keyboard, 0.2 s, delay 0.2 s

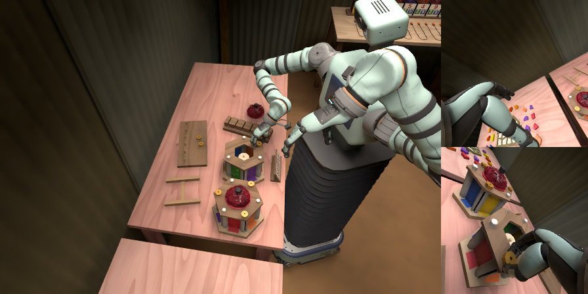R 146 967 856, 0 100 0, -91 0 -40, 17, tips 12 24 104, 20 54 105, 6 53 105. L 173 458 395, 0 100 0, 97 0 24, 81, tips 13 10 103, 18 -89 104, 3 -90 105. Base. Camera 1987, -3 76 66, 100 3 0

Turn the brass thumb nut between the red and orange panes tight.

R> x15
